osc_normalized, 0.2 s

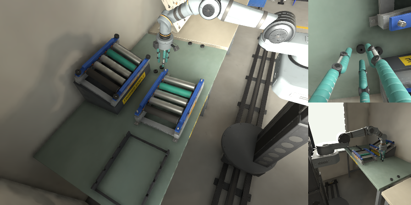R 755 13 57, 13 -1 -99, -49 87 -7, 41. Base. Camera 334 792 799, 34 -49 -80, -88 -46 -10

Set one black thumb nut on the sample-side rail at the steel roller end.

[0.005, 0.002, -0.022, 0.000, 0.000, 0.000, 0.36, 0.000, 0.000, 0.000]
